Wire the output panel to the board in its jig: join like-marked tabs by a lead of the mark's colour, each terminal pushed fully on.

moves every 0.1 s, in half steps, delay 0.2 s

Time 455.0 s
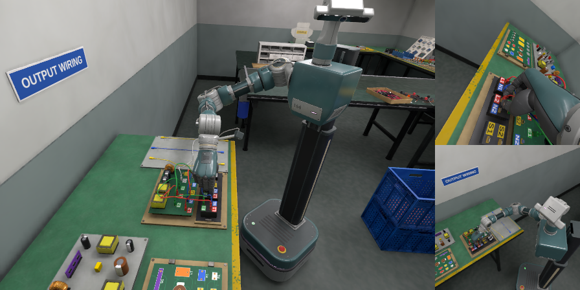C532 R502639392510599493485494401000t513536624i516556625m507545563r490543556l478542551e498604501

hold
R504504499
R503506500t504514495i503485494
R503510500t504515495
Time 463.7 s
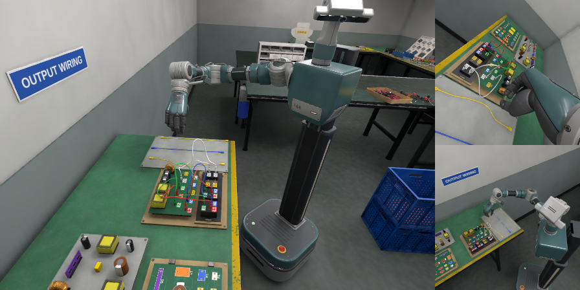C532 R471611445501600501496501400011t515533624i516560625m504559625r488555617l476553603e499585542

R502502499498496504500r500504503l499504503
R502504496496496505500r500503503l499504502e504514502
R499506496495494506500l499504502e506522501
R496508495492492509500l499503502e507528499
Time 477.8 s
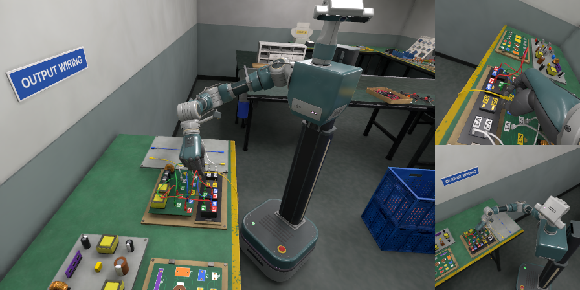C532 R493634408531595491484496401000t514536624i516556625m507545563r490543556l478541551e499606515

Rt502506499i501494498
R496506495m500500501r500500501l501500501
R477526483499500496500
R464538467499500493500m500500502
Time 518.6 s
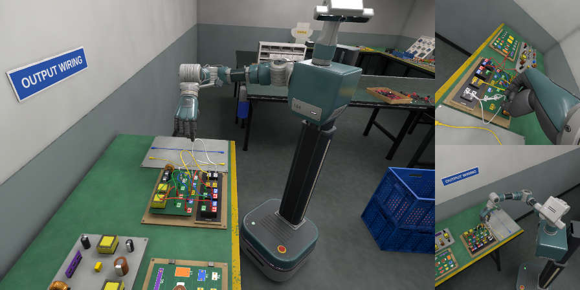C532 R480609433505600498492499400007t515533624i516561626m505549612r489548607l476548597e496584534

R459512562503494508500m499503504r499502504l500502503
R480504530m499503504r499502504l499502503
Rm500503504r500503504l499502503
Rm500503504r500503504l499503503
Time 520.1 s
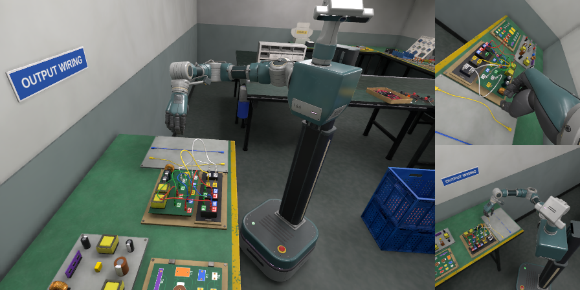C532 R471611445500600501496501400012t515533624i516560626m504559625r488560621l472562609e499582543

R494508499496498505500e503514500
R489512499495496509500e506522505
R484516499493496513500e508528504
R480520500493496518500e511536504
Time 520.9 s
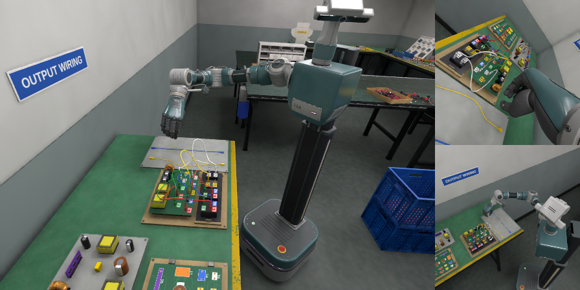C532 R463618446483598493502493400012t515533624i516560626m504559625r488560621l472562609e502592544

R460532531496500528500e529544521
R458532537498502530500e532542521
R459532545499502528500e533538523
R461530551504502528500e534534524
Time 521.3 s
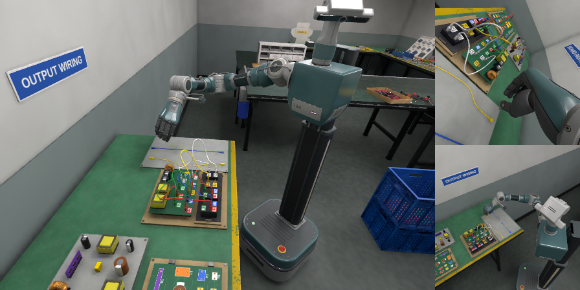C532 R453625452464593490504491401012t515533624i516560626m504559625r488560621l472562609e508601548

R462528555505504526500e534530524
R464524555507504525500e533526523
R472520555507504522500e530520522
R478516550507504519500e527516519
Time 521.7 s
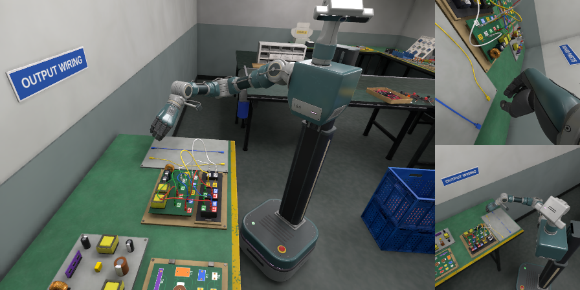C532 R444631463447584493503494400012t515533624i516560626m504559625r488560621l472562609e515607554

R482512542508504517500e522512516
R487508533507504512500e516508511
R493504521e511506507
R499502508502500503500
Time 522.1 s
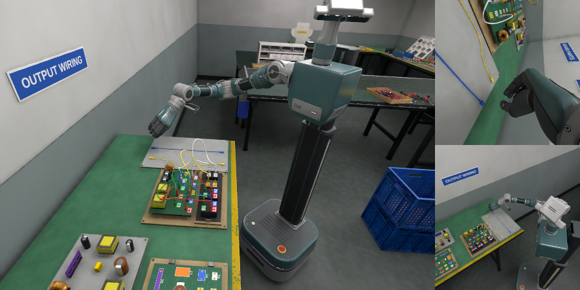C532 R439634473437578499501499400012t515533624i516560626m504559625r488560621l472562609e520610557

R501500502501500502500
hold
hold
R503510500t500503501i500496500m501487485r501484486l505485490
R500522500t500504501m502482456r503477457l508474466
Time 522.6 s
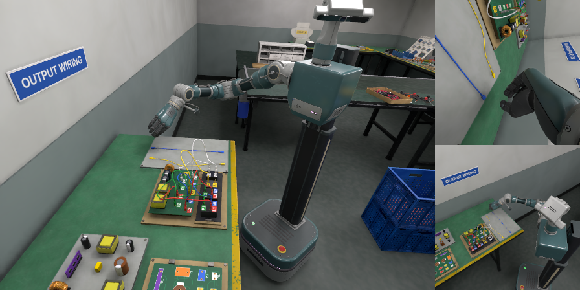C532 R438634474436577500501500400012t515533624i516560626m504559625r488560621l472562609e520610557

R500528500t501503500i500498500m502488452r502485448l505481452
R500528500t501507498i501494498
R500528500t500502500i500499500m500501493r499504488l500501487
R500526500m500500498r500501497l500500498
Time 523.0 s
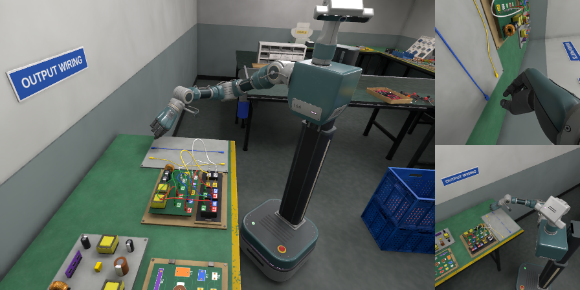C532 R437639474436577500501500400000t515536625i516556626m506542579r490538573l479537567e521612557

R500526500l500501499
R501526502l500501498
R503516500
hold
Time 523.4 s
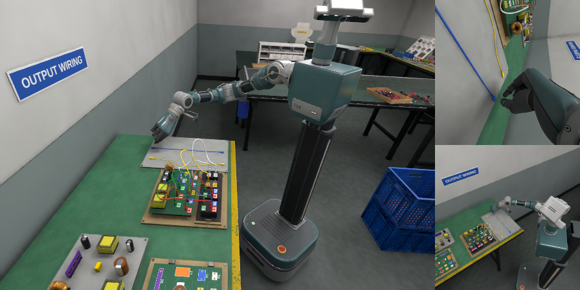C532 R437645475436577500501500400000t515538625i516556626m506543575r490540566l479539560e523614556

hold
R503508500500502500500
R503520500500504500500
R502522499500504500500
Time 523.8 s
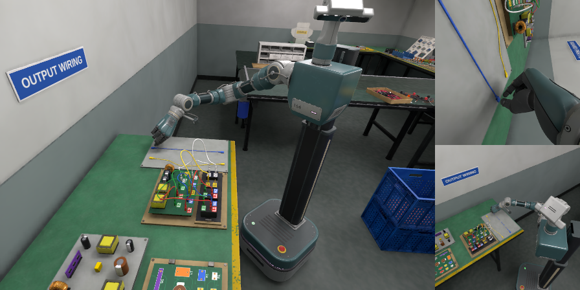C532 R437647475436577500500500400000t515538625i516556626m506543574r490540566l479539560e523615556

R496518498
R487508500500502500500
R480502500
R477500500501502502500
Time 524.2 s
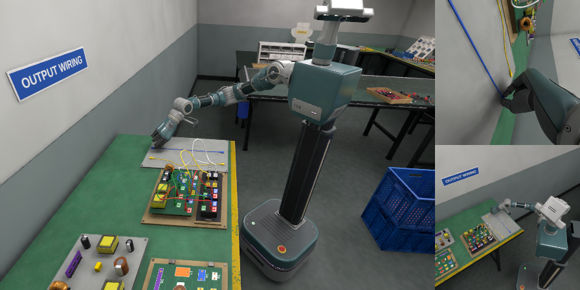C532 R435651475436577501498500400000t515538625i516555626m506543574r490540566l479539560e523617554

R477500500
R476500501i500501500
R477500500
R487498500
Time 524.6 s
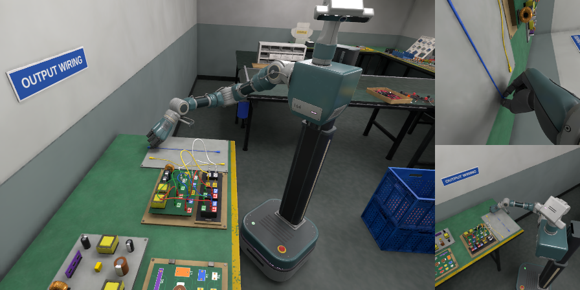C532 R430651475436577502497501400000t515538625i516555626m506543574r490540566l479539560e521617551

hold
hold
R503498500
hold
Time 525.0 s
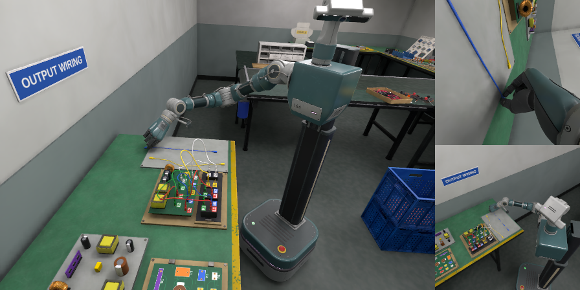C532 R428651475436577502497501400000t515538625i516556626m506543574r490540566l479539560e520617550

Rt500498500i499502500
Rt500492500i499508500
hold
hold
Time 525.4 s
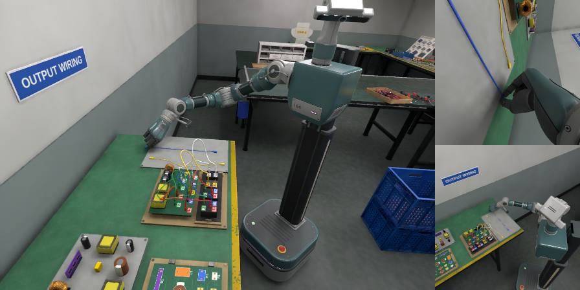C532 R428652475436577502497501400000t515535625i516558626m506543574r490540566l479539560e520617550

hold
hold
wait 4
R497500500496502501500
R490504500493502501500
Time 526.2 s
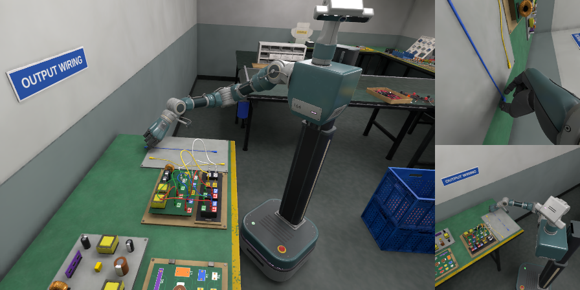C532 R428652475436577502497501400008t515530625i515564626m506543574r490540566l479539560e520617550

R490508500493502501500
R493508501494500499500
R497504500497500500500
hold
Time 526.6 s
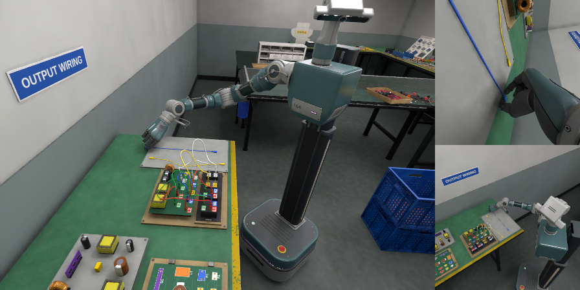C532 R425653475436577499496496400008t515530625i515564626m506543574r490540566l479539560e520618549

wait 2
R506498501t501507500i501494500
R507496502
R506496501t501507500i501494500
Rt500506500i500494500
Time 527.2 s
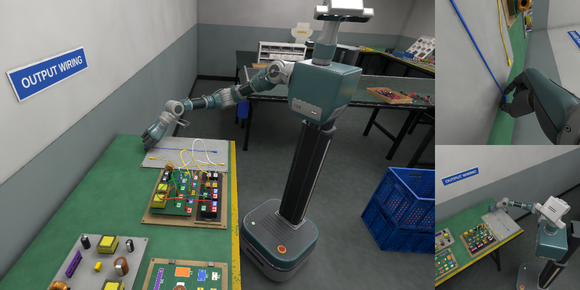C532 R426653475436577499496496400004t514533625i516561626m506543574r490540566l479539560e520618549

Rt500504499i500496499
Rt501508497i501492497m500500498r500500498l500500498
Rt501511495i502489495m500500497r500500497l501500497
Rt501511496m500500497r500500497
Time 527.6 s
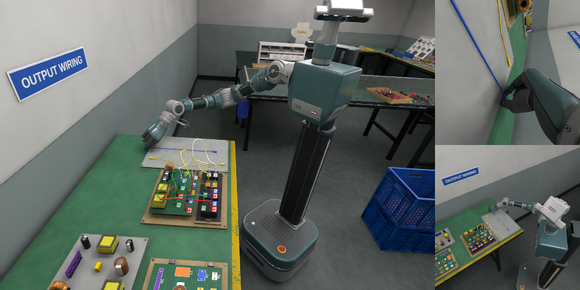C532 R426653475436577499496496400000t515536625i516558626m506543574r490540566l479539560e520618549

Rt501512496i502488496m500500497r500500497l501501497
Ri502489497m500500497r500500497
Rt501509498i501492498r500500498l500500499
Rt500503499i500497499m500500501r500500501l500499501
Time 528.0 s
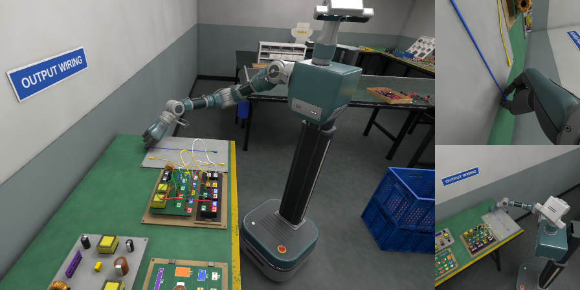C532 R426653475436577499496496400000t515537624i516557625m506544570r490540562l479540556e520618549

Rt500499500i500500499m500500502
Rt500498500i500501500
Ri500502500r500500501
Rt501498500i500502500
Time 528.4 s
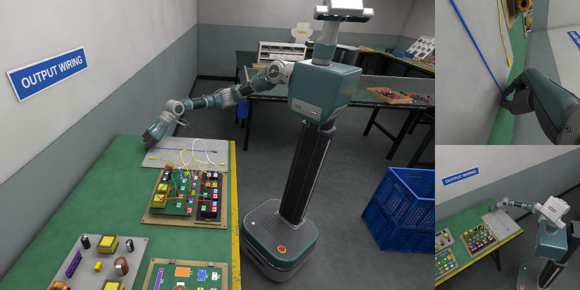C532 R426653475436577499496496400001t514535625i516558626m506544571r490540562l479539556e520618549

Rt500495500i499505500m500500501r500500501l500500501
Rt500496500i499504500m500500502r500500502l500500502
hold
Rm500500502r500500502l500500502
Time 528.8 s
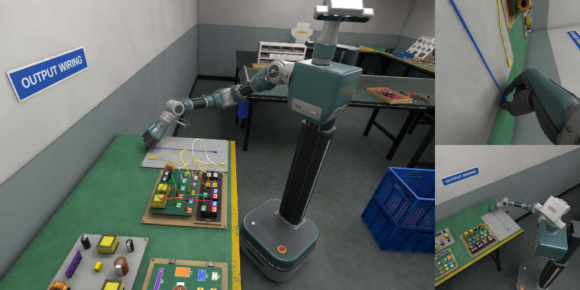C532 R426653475436577499496496400006t515532625i516562626m506544572r490540563l479539557e520618549

hold
hold
Rr500500501
hold
hold
Rt501500500
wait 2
R503498500500496500500
R504498502498494501500
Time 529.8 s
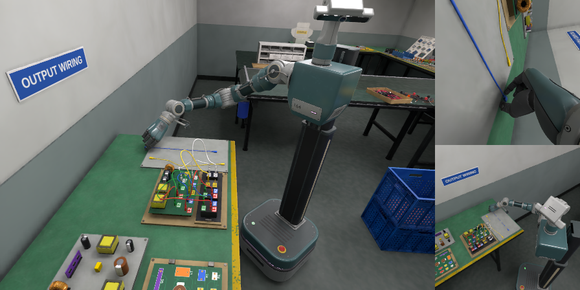C532 R426653475436577499496496400008t515530625i515563626m506544574r490540566l478539559e520618549

hold
R503500500
hold
hold
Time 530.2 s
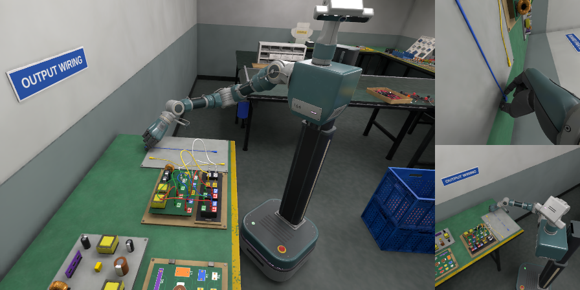C532 R426653475436577497499495400008t515530625i515563626m506544574r490540566l478539559e520618550

R504496499t500504500i501496500
Rt500506500i501494500
Rt500506500i501494500
Rt500506500i501494500
Rt500502499i500497499
Rt500506498i500494498m500500499r500500499
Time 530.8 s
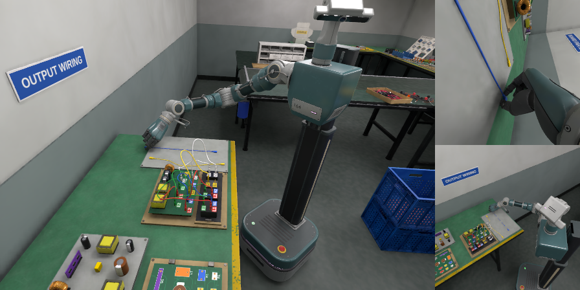C532 R426653475436577497499495400001t515535625i516559626m506544574r490540566l478539559e520618550

Rt501510496i501490496m500500497r500500497l501501498
Rt501511496i502490496
Ri502489496m500500497r500500497l501501497
Rt501511497m500500497r500500497
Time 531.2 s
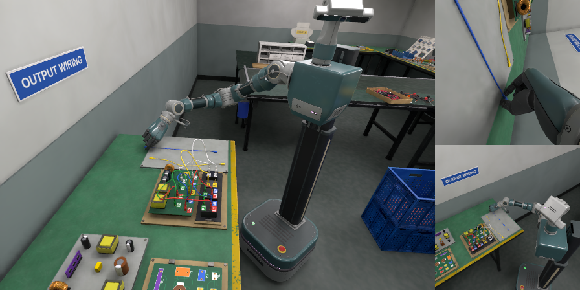C532 R426653475436577497499495400000t515536624i516557626m507544572r490540564l479539558e520618550

R503496500503500500500t501513496i502488496m500500497r500500497l500500498
R504486499504502499500t501515495i502486495m500500497r500500497l500500498
R508472497507506499500t502515495m500500497r500500497l500500498
R521450494506506495500m500500497l500501498
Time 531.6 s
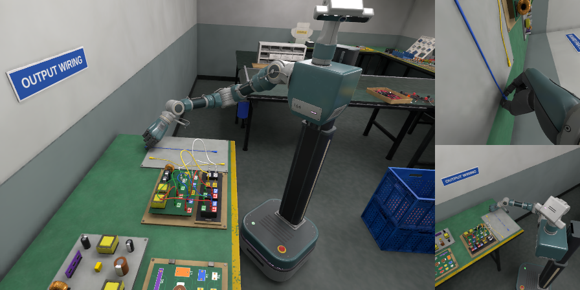C532 R426653476436577498499496400000t515536624i516557625m507544569r490540561l479540555e520617550

R537430492505504491500m500500497r500501498l500501498
R549414492501502489500
R558408490499500486500m500501497r499501498l500501498
R561404491501500484500
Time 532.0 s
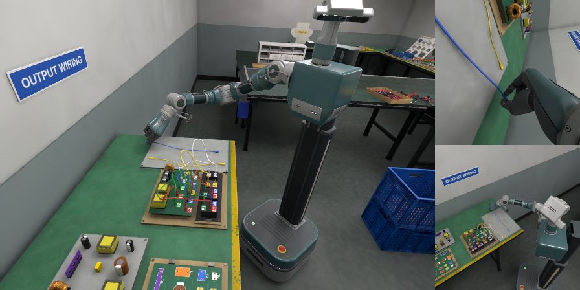C532 R431641474440580503495500400000t515537624i516557625m507544565r491541558l479541553e518612553

R560402489501500484500e483466508
R560404489499500483500r500502499
R560404489498500484500
R561402491498498484500
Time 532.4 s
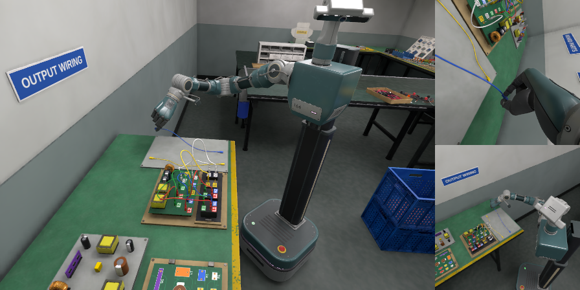C532 R444621472449586503495501400000t515537624i516557625m507545563r490541556l478542551e514604556

R563402489501498484500
R561404488501500484500
R560406489499500483500
R561406488499500483500
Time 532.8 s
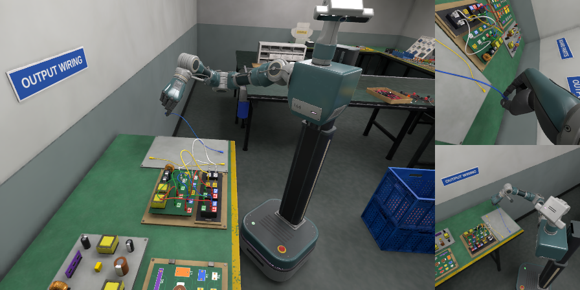C532 R457601470458591503495501400000t515537624i516557625m507545563r490543556l478542551e509595554

R565406485499500486500
R570412479499500486500
R576420474499500486500e466464453
R581432465499500486500e471456459
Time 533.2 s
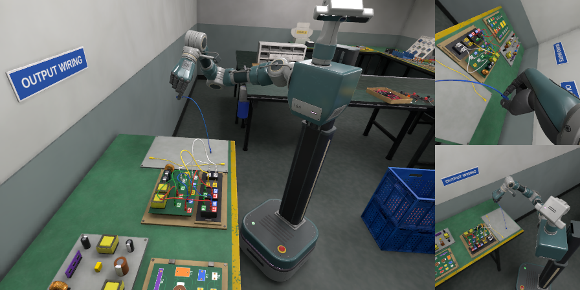C532 R470581468469595502495500400000t515537624i516557625m507545563r490543556l478542551e501589545

R588442457500500487500e476446468
R592456449500500490500e480442470
R594466445498500491500e479456460
R592476439498500491500e480462448
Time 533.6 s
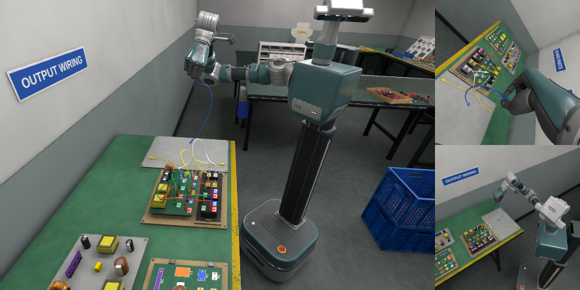C532 R488568460478598502495501400000t515537624i516557625m507545563r490543556l478542551e495578536

R590482433498498491500e480466432
R585486427499498493500e481462429
R580490420499500493500
R571492412498500494500e490466419
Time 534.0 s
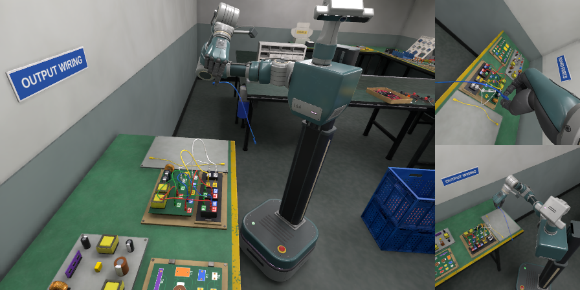C532 R507563446484599501495501400000t515537624i516557625m507545563r490543556l478542551e491569522

R561498405498500494500e495476412
R549510404498500494500
R541526403498502494500
R531550413497502492500
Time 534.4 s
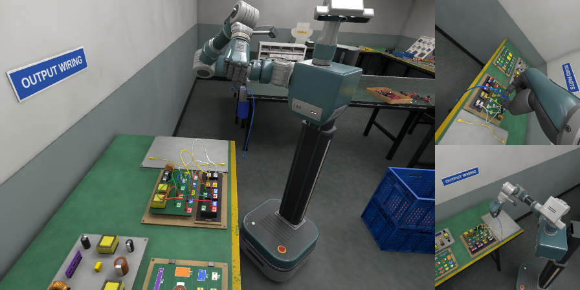C532 R521562427488599501495501400000t515537624i516557625m507545563r490543556l478542551e490563502

R523572429495504491500
R516592455494504492500
R510604474494506492500
R505610491494506492500e504588528
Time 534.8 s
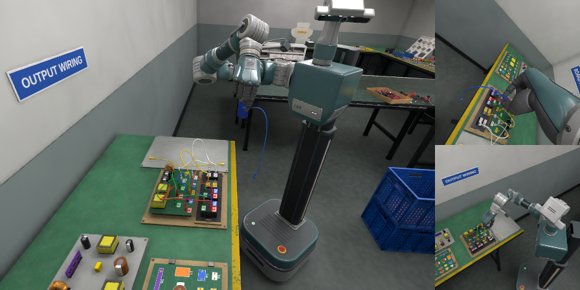C532 R527575409494600500493499400000t515537624i516557625m507545563r490543556l478542551e491571492

R498610497494506492500e508590539
R481606495493506488500
R461598489495506484500
R438584485495504481500
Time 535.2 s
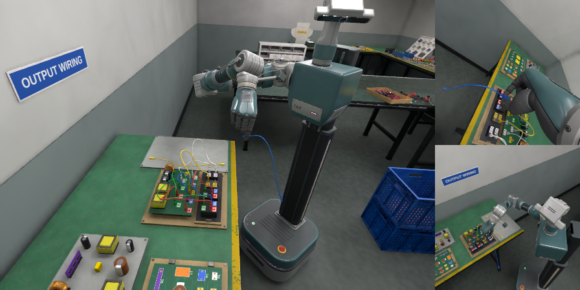C532 R527598407500600496488496401000t515537624i516557625m507545563r490543556l478542551e493589499

R417568481496504478500
R402556485496504478500
R400552492497502480500
R410560501498500481500
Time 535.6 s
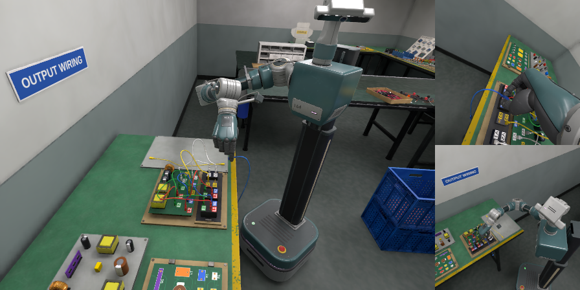C532 R512615404515599493484495401000t515537624i516557625m507545563r490543556l478542551e495599508

R421572508498500484500
R433578514497500487500
R443572518499500488500
R466554524
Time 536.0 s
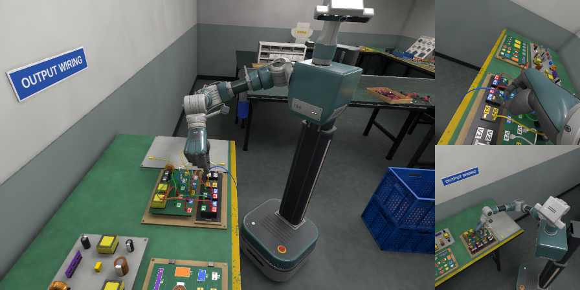C532 R493629404529595491484496401000t515537624i516557625m507545563r490543556l478542551e498604511

R487530525500502497500
R499510518
R503502508500500500500
hold
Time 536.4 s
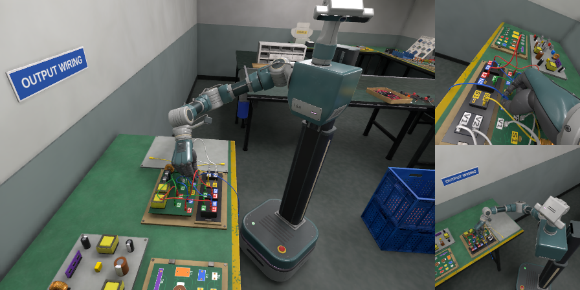C532 R487639409534594491483496402000t515537624i516557625m507545563r490543556l478542551e499607515

hold
hold
hold
hold
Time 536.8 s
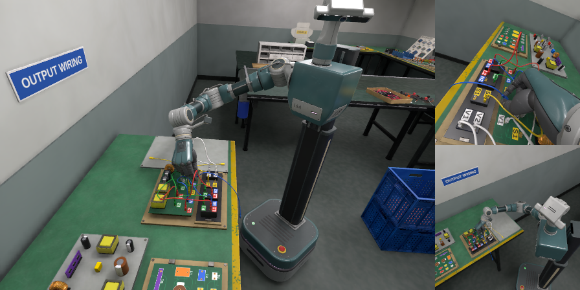C532 R487639410534594491483496401000t515537624i516557625m507545563r490543556l478542551e499607515

hold
hold
R494512499
R486526501
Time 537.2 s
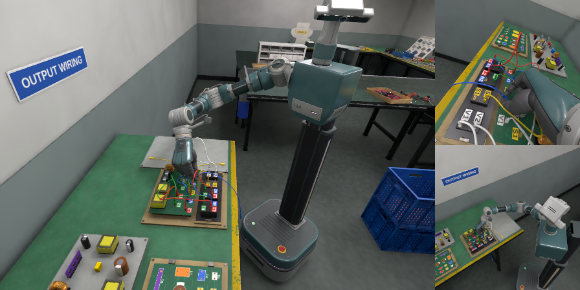C532 R487639410534594491483496401000t515537624i516557625m507545563r490543556l478542551e499607515

R488522501
R494510499
R497500500499500506500t501513496
R498498501500500510500
